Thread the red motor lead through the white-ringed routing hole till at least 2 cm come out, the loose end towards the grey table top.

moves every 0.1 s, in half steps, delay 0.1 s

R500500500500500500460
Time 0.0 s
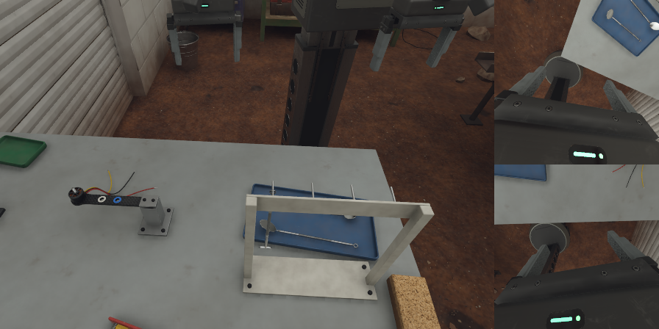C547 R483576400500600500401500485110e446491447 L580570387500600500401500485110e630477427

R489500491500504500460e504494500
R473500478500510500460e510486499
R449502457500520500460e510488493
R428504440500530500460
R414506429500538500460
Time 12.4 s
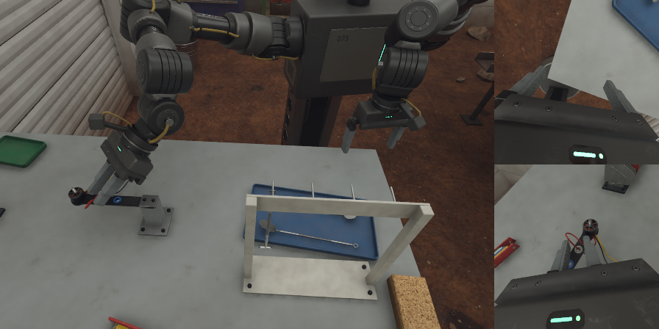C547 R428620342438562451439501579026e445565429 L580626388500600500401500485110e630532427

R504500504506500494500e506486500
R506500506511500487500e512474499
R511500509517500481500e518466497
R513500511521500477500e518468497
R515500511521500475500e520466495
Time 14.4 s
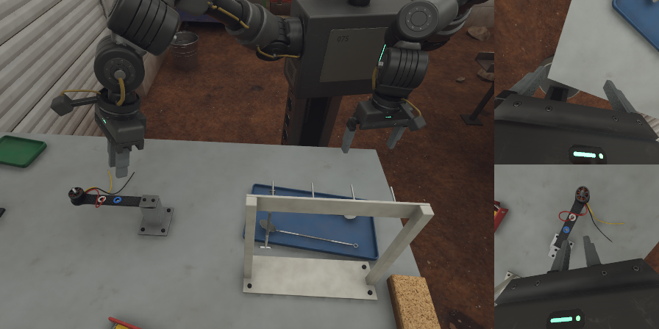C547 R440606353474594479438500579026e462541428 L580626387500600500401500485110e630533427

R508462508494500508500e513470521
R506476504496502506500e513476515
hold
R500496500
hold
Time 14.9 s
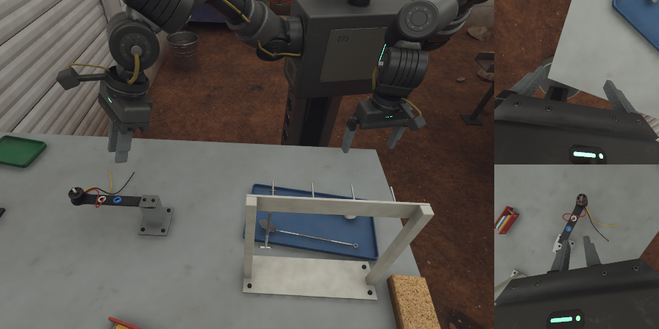C547 R442601353469592477439499579026e464536431 L580626388500600500401500485110e630533427

hold
hold
hold
hold
hold
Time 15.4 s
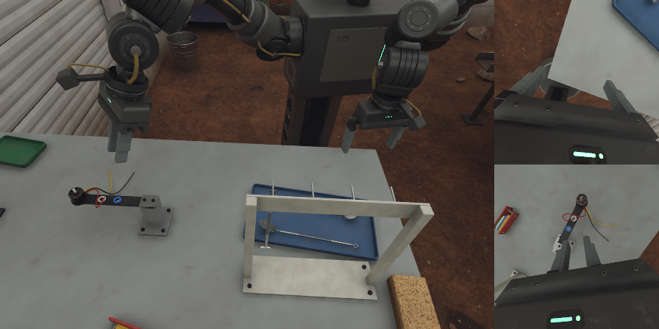C547 R442601353469592477439499579026e464536431 L580626388500600500401500485110e630533427

hold
hold
hold
hold
hold
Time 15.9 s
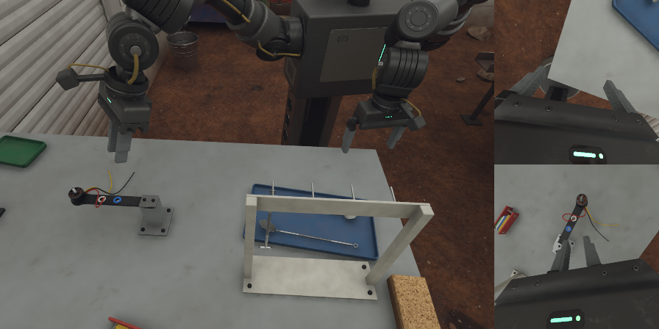C547 R441601353469592477439499579026e464536431 L580626388500600500401500485110e630533427

done
